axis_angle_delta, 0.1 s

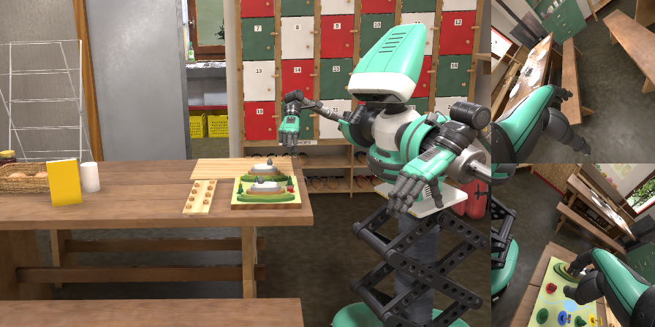R 321 -319 184, 2 4 -100, 50 87 4, 25, tips 15 27 124, 23 67 126, 6 67 125, -9 40 66, -21 39 59. L 374 544 285, -1 0 -100, -100 0 1, 96, tips 15 12 123, 21 -106 124, 4 -106 125, -13 -107 122, -28 -104 102. Base. Camera 987 1407 693, -25 -92 -29, -96 27 -3

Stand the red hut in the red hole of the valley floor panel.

right position: -1.6 -0.8 3.0; rotation: 0.36 0.93 0.02 0.4; gripper: 2.6; thumb: 0.0 0.0 0.0; index: 0.0 0.0 0.0; middle: 0.0 0.0 0.0; ring: 0.0 0.0 0.0; little: 0.0 0.0 0.0
left position: 0.0 0.0 0.0
base: 0.0 0.0 0.0
